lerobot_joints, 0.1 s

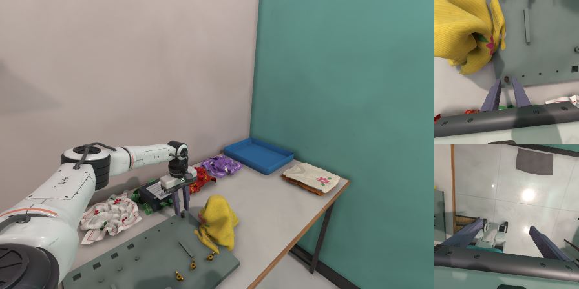R joints 135 32 -106 94 -53 97 -121, 416 -145 416, 0 0 -100, 0 -100 0, 128. L joints 69 70 -85 55 -87 75 -106, 437 626 57, 0 0 -100, -100 0 0, 30. Torso joints 393. Base. Head 49 24. Camera 131 69 616, 60 69 -41, 75 -66 0
{"right_j1.pos": 134.6, "right_j2.pos": 32.1, "right_j3.pos": -106.0, "right_j4.pos": 93.7, "right_j5.pos": -52.5, "right_j6.pos": 97.2, "right_j7.pos": -121.4, "right_grip.pos": 100, "left_j1.pos": 69.3, "left_j2.pos": 70.3, "left_j3.pos": -84.7, "left_j4.pos": 54.6, "left_j5.pos": -87.1, "left_j6.pos": 74.6, "left_j7.pos": -106.2, "left_grip.pos": 23, "t1.pos": 392.6, "forward.pos": 0.0, "left.pos": 0.0, "turn_left.pos": 0.0, "pan.pos": 48.7, "tilt.pos": 24.1}

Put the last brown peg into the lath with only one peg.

{"right_j1.pos": 134.6, "right_j2.pos": 32.1, "right_j3.pos": -106.0, "right_j4.pos": 93.7, "right_j5.pos": -52.5, "right_j6.pos": 97.2, "right_j7.pos": -121.4, "right_grip.pos": 100, "left_j1.pos": 67.8, "left_j2.pos": 69.6, "left_j3.pos": -84.8, "left_j4.pos": 53.6, "left_j5.pos": -86.7, "left_j6.pos": 72.9, "left_j7.pos": -106.6, "left_grip.pos": 23, "t1.pos": 392.6, "forward.pos": -0.1, "left.pos": 0.0, "turn_left.pos": 0.0, "pan.pos": 48.6, "tilt.pos": 24.1}
